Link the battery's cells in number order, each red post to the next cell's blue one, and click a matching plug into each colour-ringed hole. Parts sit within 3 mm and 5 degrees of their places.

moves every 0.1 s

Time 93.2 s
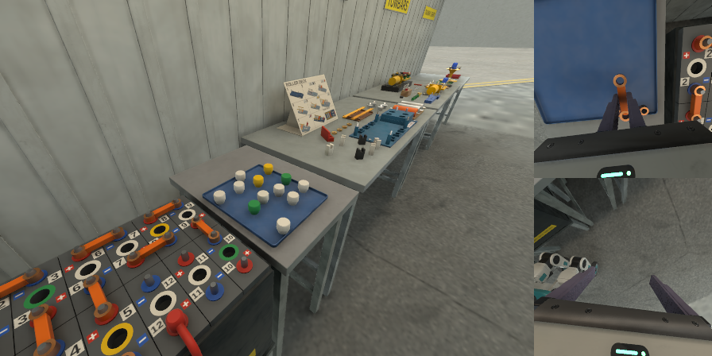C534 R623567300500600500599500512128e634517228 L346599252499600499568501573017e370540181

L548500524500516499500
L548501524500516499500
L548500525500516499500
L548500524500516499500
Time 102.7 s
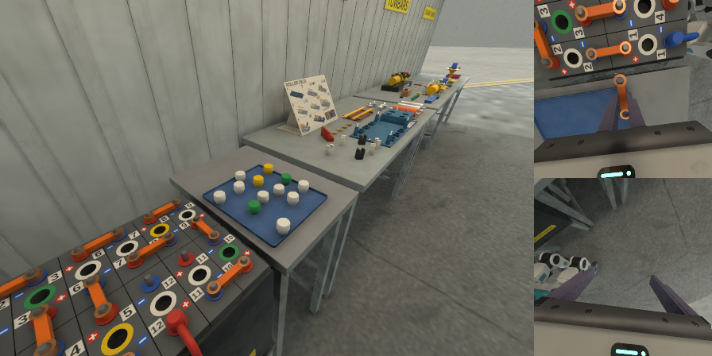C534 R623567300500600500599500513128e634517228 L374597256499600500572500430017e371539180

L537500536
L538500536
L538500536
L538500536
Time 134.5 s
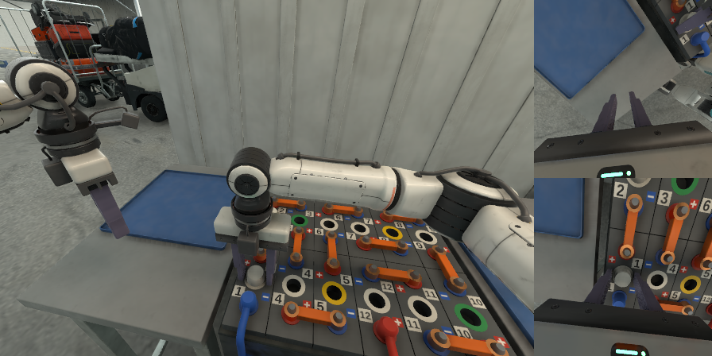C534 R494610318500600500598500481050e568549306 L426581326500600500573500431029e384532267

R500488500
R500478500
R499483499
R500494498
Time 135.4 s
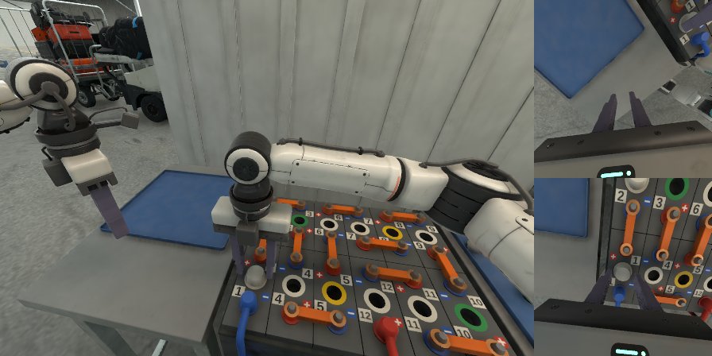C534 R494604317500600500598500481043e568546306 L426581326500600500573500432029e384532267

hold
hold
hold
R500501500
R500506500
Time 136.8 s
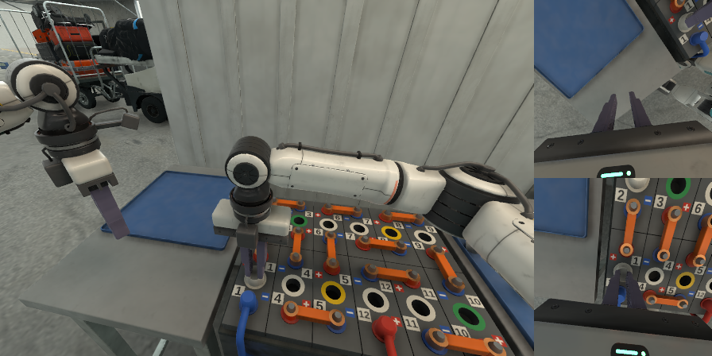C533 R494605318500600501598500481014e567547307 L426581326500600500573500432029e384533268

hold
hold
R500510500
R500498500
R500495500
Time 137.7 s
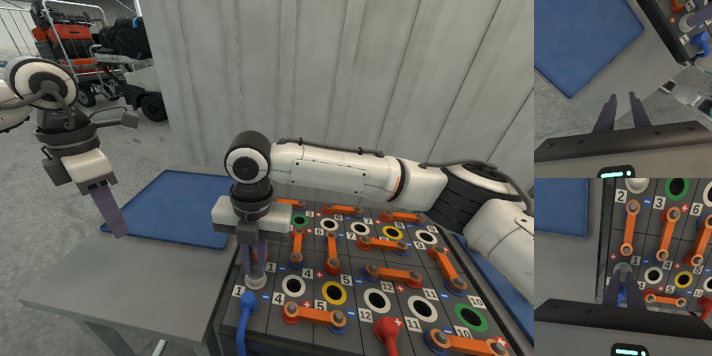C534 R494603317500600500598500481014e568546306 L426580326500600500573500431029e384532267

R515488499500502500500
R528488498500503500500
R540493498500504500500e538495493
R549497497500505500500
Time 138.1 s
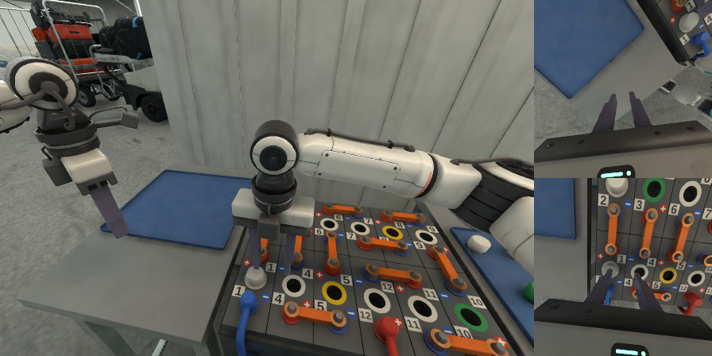C534 R505599317500600500597500477050e579544305 L426580326500600500573500432029e384532267

R553499497499505500500
R553500496499506500500
R553501497500506499500
R554501496500505499500
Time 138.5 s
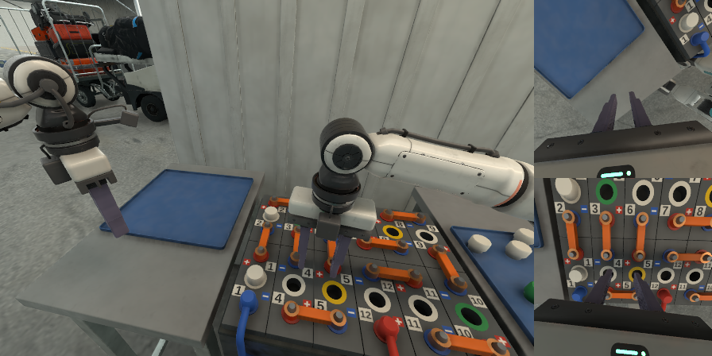C534 R528598315500600501595501468050e600544296 L426580326500600500573500431029e384532267

R554500496499505499500e543497469
R553500497499506500500
R553501497500506500500
R553501496500505499500
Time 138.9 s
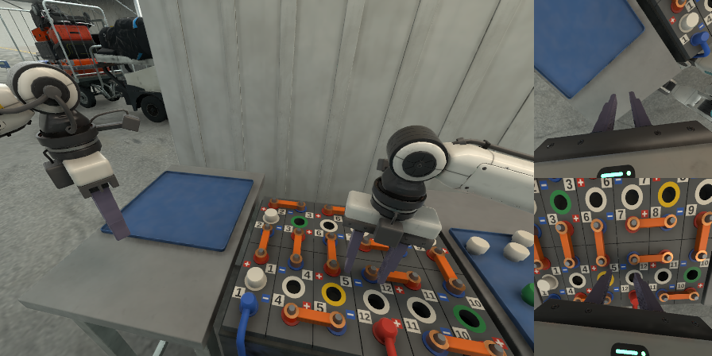C534 R552600314499600500592501460050e619545280 L426582326500600500573500432029e384533267

R553499497500505499500
R553500497499506499500
R554501497499506499500
R554500497500505499500
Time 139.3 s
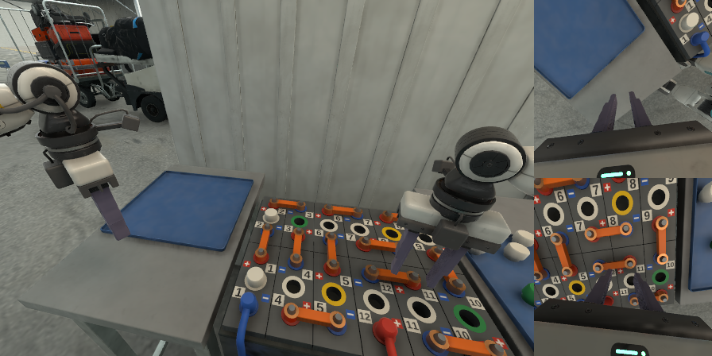C534 R575600312500600500588500453050e630544262 L426582326500600500573500432029e384533267

R553500496500506499500
R553500496500506500500
R553500497500505500500
R554500497500505499500
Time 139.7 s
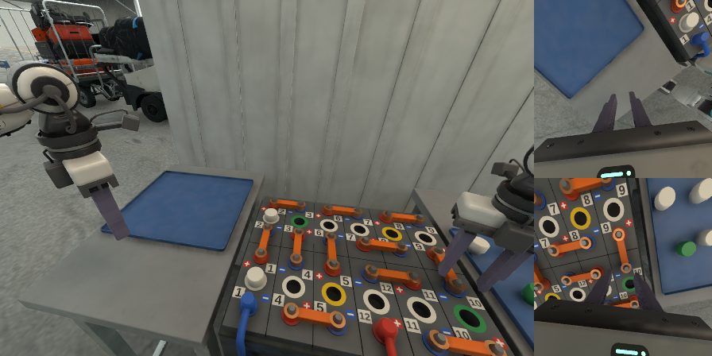C534 R598600310499600500584501446050e636541245 L426582326500600500573500432029e384533267

R553500497500506499500
R553500497500506499500e504498478
R553500497500506499500e503500482
R550500497500505499500e502501487
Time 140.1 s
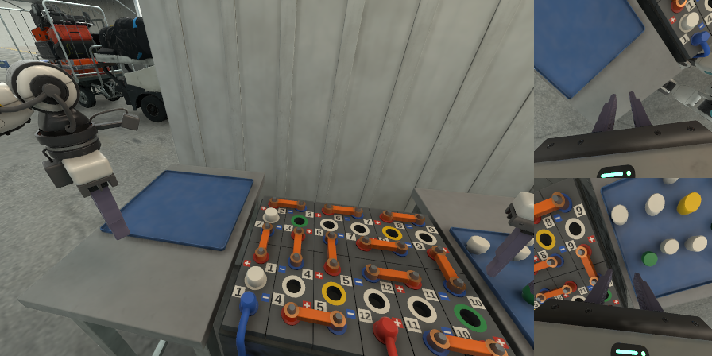C534 R622599309500600500579500439050e637540236 L426581326500600500573500432029e384533267

R544500497500504499500
R534500498500504499500
R523500499
R512503500
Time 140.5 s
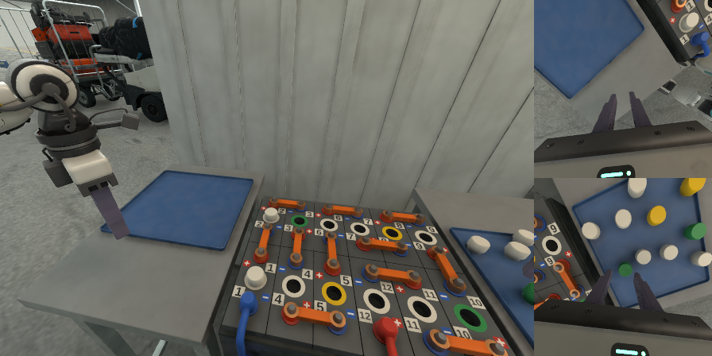C534 R637599308500600500576500435050e637539233 L426581326500600500573500432029e384533267

R504504500
R500503500
R499501500500501500500
hold
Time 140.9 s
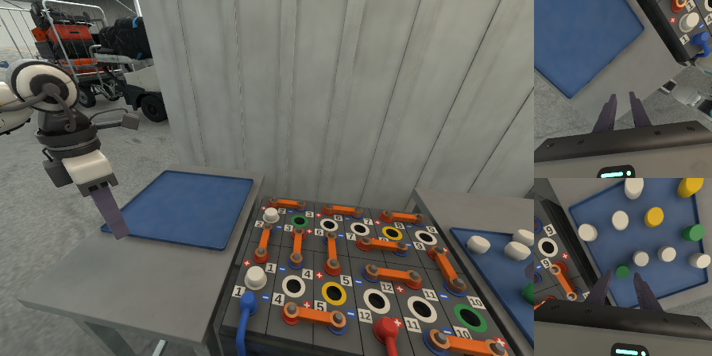C534 R638601308500600500576500434050e638539233 L426581326500600500573500432029e384533267

R500500500
R500503500
R500517500
R500530500500499500460
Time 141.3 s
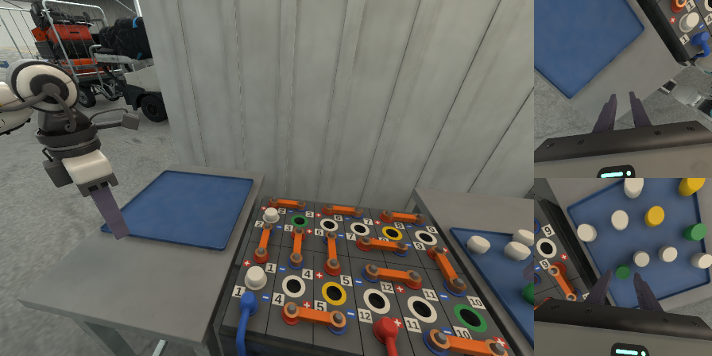C534 R638604308500600500575500434050e638539233 L426581326500600500573500432029e384533267

R500525500500499500460
R500511501501500500460
R500503501
R500501500500500500460
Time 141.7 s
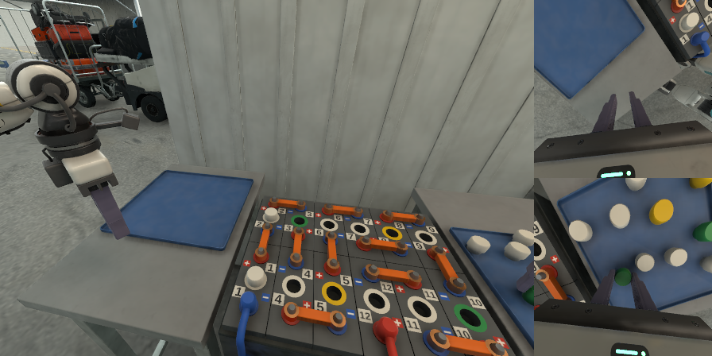C534 R638610308500600500576500435037e638539233 L426581326500600500573500432029e384533267

R500500500500500500490
R500500500500500500490
R500500500500500500490
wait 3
R500491500
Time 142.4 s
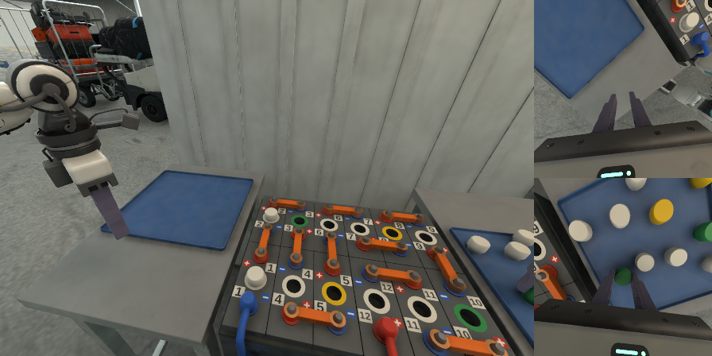C534 R638610308500600500576500435037e638539233 L426581326500600500573500432029e384533267

R499480500
R492469503
R483465508
R469474515
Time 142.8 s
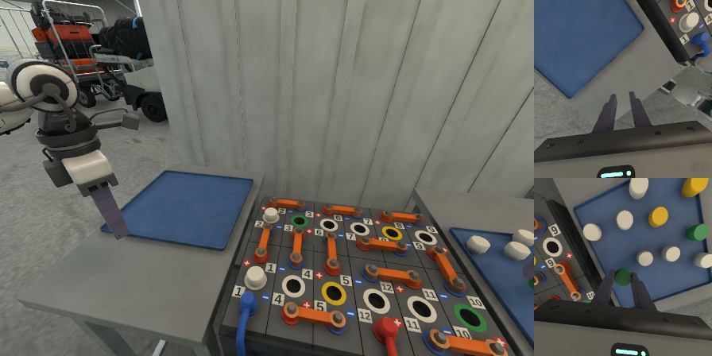C534 R634598309500600501576500435037e637539235 L426581326500600500573500432029e384533267

R457487520
R451496523
R449499524
R449500523
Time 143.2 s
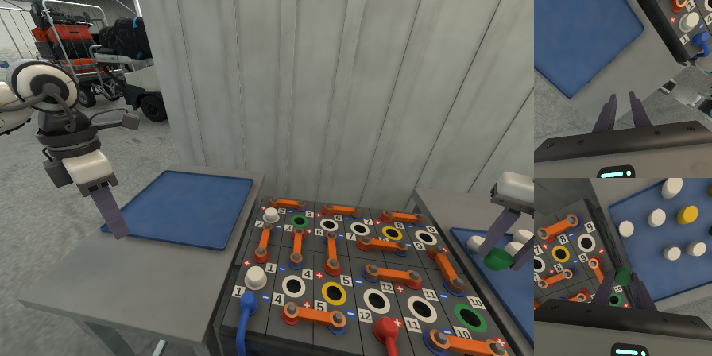C534 R614595319501600500576499435037e635542248 L426581326500600500573500432029e384533267

R450500524e488503538
R450501524e485501539
R450500523e482501539
R450500523
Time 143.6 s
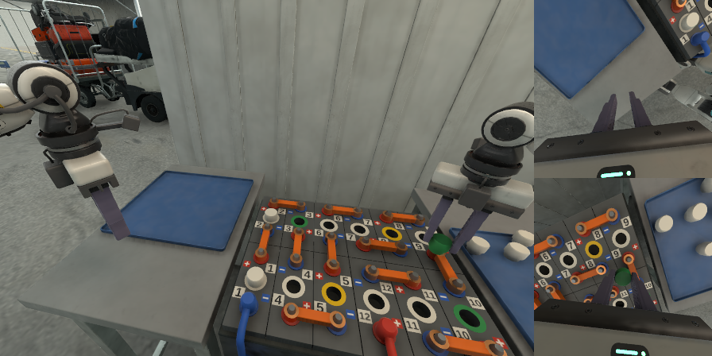C534 R592595329501600500576499435037e629543266 L426582326500600500573500432029e384533267

R450500523
R450500524
R451500524
R450500524
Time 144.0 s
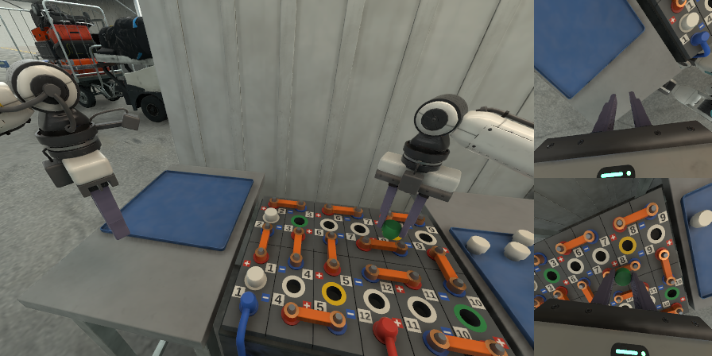C534 R571595340501600500576499435037e616544283 L426581326500600500573500432029e384533267

R450500523e463497533
R450500523e461496530
R450500523e458497528
R450501524e455499525
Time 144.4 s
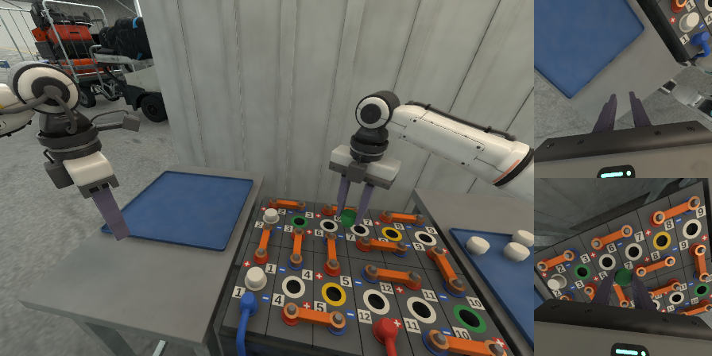C534 R549595350501600499576499435037e599543297 L426582326500600500573500432029e384533267

R451500524e453496522
R454502522
R460505519
R470508514
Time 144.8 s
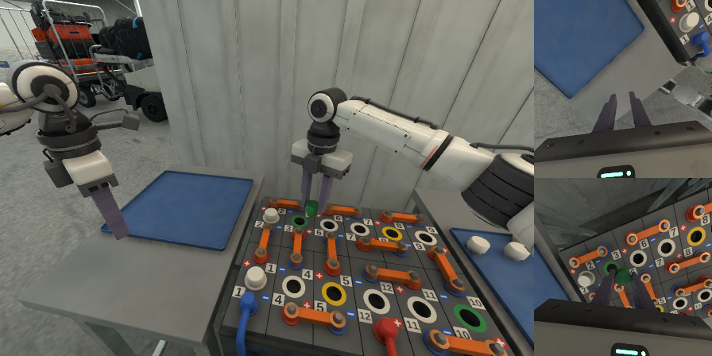C534 R529596359501600499576499435037e578542305 L426581326500600500573500432029e384533267

R480510510
R491511505
R498511502
R500507500
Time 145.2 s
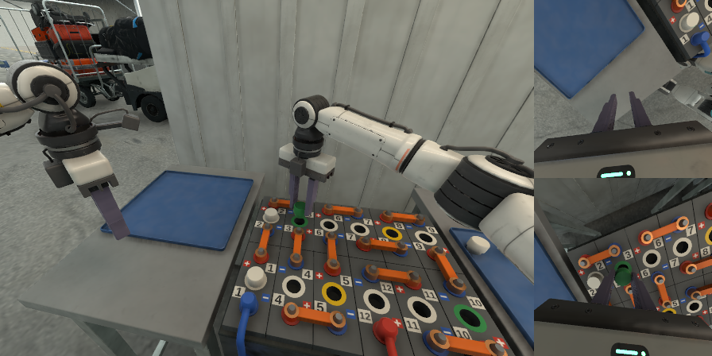C534 R524601362500600500576500435037e572544306 L426581326500600500573500431029e384533267

hold
hold
hold
R501508501
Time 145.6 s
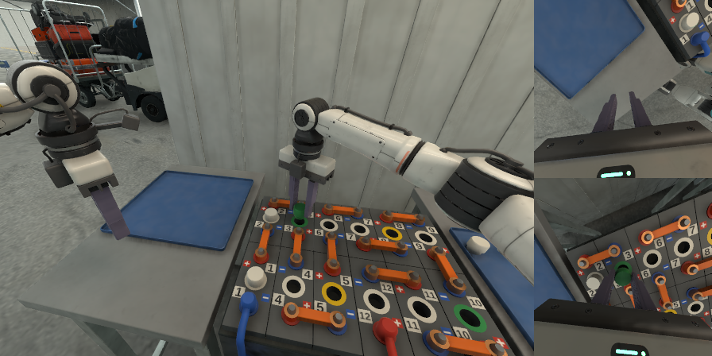C534 R524602362500600500576500435037e572544306 L426581326500600500573500432029e384533267

R501516501
R501519501
R500516500
R500513500
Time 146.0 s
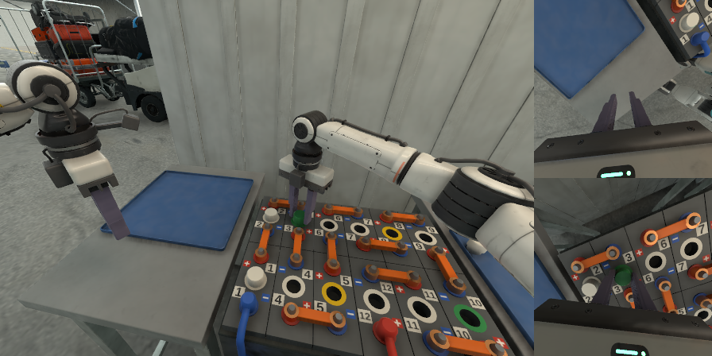C534 R524609362500600500576500435037e573548306 L426581326500600500573500432029e384533267

R500511500
R500511500
R500515500
R500515500
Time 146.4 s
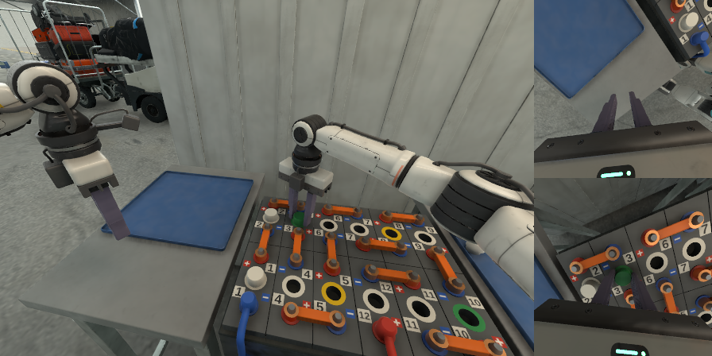C534 R524611363500600501576500435037e573549306 L426581326500600500573500432029e384533268

hold
hold
hold
R500505500
R500500500
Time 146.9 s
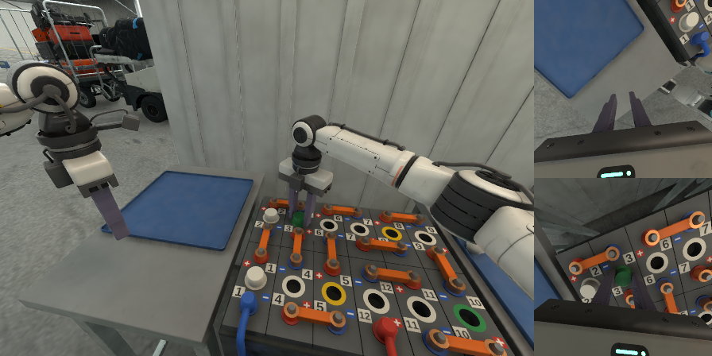C534 R524611363500600501576500435037e573549306 L426581326500600500573500432029e384533267

R500498500
hold
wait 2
R500498500499500500514
hold
